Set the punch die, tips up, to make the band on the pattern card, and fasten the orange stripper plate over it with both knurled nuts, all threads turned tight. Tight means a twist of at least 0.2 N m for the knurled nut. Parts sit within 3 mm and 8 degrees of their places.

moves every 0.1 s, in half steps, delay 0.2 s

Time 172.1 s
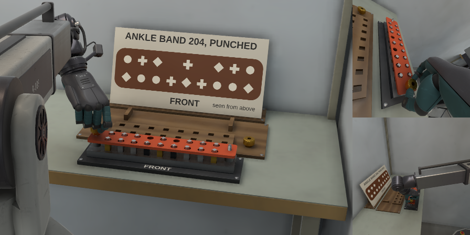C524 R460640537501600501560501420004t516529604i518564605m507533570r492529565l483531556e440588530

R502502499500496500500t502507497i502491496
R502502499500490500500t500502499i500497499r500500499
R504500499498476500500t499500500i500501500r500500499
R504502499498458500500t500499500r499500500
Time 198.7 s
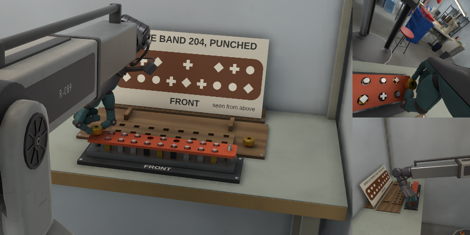C524 R460641538500600500426500433008t518528605i518566605m506536587r491531578l482532570e473588534

R504500499t501510495i502487493m500499496r501499496l501500498
Rt502517491i504480488m500498496l502499496
R502498499500502500500t502520490i504479486m500498496r500499496
R504498499500514500500t503521489i505479486m500498496r500499496l502500496
R504500499500530502500m500498496r500499496l501499496
R504500499500550502500m500499496r500499496l501499496
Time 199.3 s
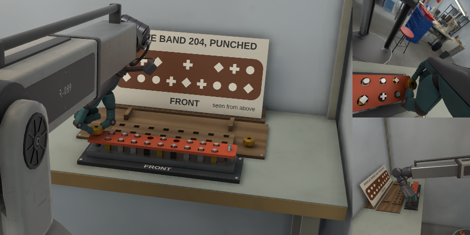C524 R460641538501600500425501434005t517529604i519564605m506534582r492530575l483531566e473588534

R504500501500564502500t504521489m501499496r500499496l501499496
R504500499500578502500m501499496r500499496l501500496
R504500499502588500500m500499496r500499496
R504500499501584502500m500499496r500499496l500500498
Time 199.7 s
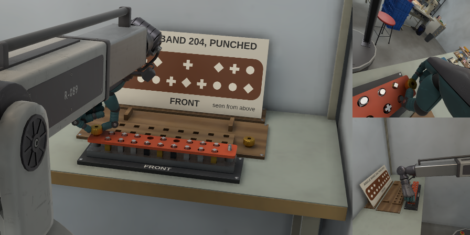C524 R460641538501600500405501469004t517529604i518564605m507533577r492529570l484530561e479588527

R504500499501572502500
R504500499501556502500m500500497r500500497l500501499
R502500499501546502500
R502500499500544502500
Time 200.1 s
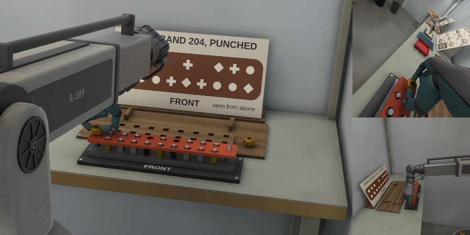C524 R461641538501600500403501526004t517529604i518564605m507532573r492528567l483530558e482588511

R502500499501542502500m500501498r500501498
R502500499501542502500
R502500499502542500500
R502500499502542500500
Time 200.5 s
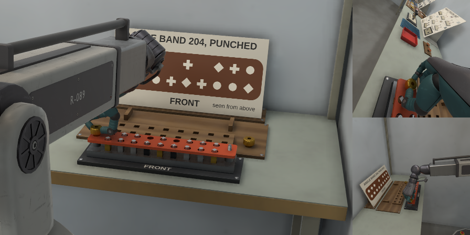C524 R461641538500600500417500555004t517529604i518564605m507532570r492528565l483531557e480588502

R502500499501542502500
R502500499501542502500
R502500499502542500500
R502500499502540500500
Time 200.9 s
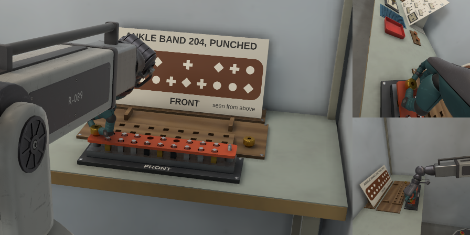C524 R461641538500600500438500579004t517529604i518564605m507533570r492529565l483531557e476588495

R500500498502540500500
R500500498502542500500
R502500499502542500500
R502500499502542500500
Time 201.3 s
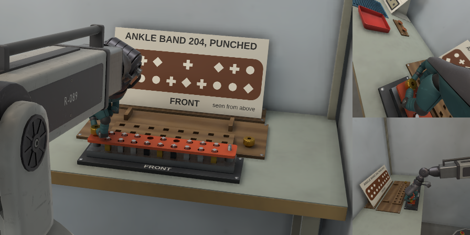C524 R461641537500600500465500594004t516529604i518564605m507533570r492529565l483531557e470587489

R502500499502542500500
R502500499502542500500
R502500499502540500500
R500500498500540500500
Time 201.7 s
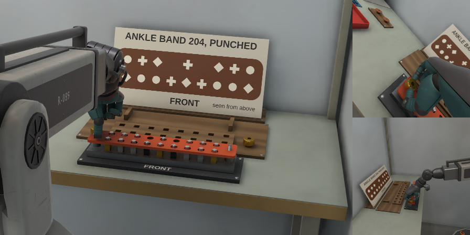C524 R461641537500600500497500600004t516529604i518564605m507533570r492529565l483531557e463587485

R500500498500542500500t506521488i505480487r500500498
R502500499502542499500
R502500499502542499500
R502500499500544500500
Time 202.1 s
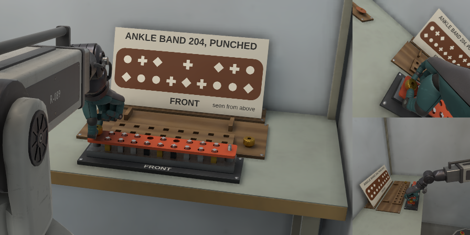C524 R461641537500600500527500596004t515530604i518564605m507533570r492529565l483531556e456587484

R500500498500540500500
R500500500502530500500
R502500500502522500500
R502500499500518498500
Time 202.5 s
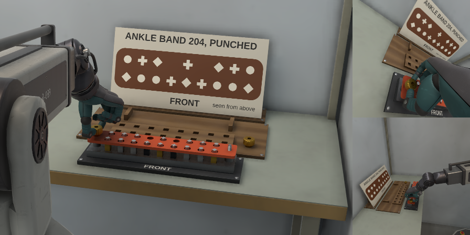C524 R461641537500600500553500585004t514530605i518564605m507533570r492529564l483531556e449587486

R502500500500496500500t509522487
hold
hold
hold
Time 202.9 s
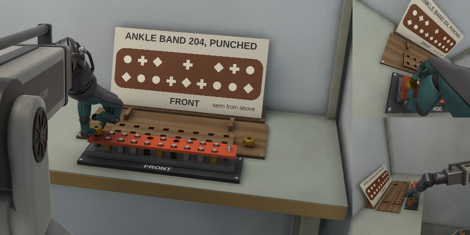C524 R461641537499600500556500583004t514530605i518564605m507533570r492529564l483531556e448587487

hold
Rt505514493i502487493
Rt501502499i500498499r500500499
Rt500499500i500501500r500500501
Rr499500500
Rt501498500r500500499
R504500499500500500500i500501500r500500499
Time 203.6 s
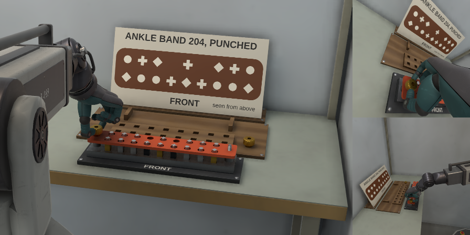C524 R461641537499600501556500583005t514529605i518566605m507533570r492529565l483531557e448587486

Rt500495500i499504500
Rt501492501i499508500m500501507r500500503l499500504
Ri499509500m500502509r500499506l499500508
Rt501497500i499505500m500502509r499502509l499500510
Rm499502508l500500505
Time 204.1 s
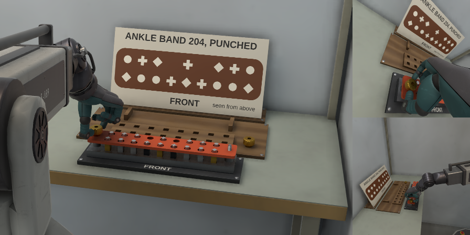C524 R461641537500600501556500583013t515524605i517570605m507533571r492529566l483531557e448587486

Rt501500500m499502507r499501504l500501502
R502492500t501500500m499501506r500501503l500501502
R502474500m500501503r500501503
R514458501500496500500m500501502l500501504
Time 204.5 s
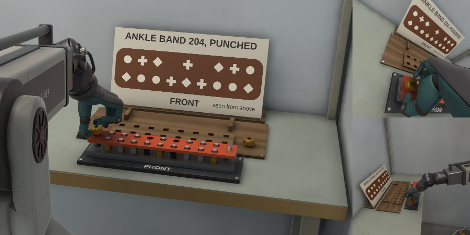C524 R461641537500600501556500583020t516520605i516576605m506535583r491530575l482531566e448587486

R542452506500490500500
R567462511500482502500l500500503
R585480513500472502500l500500501
R593494515502466500500
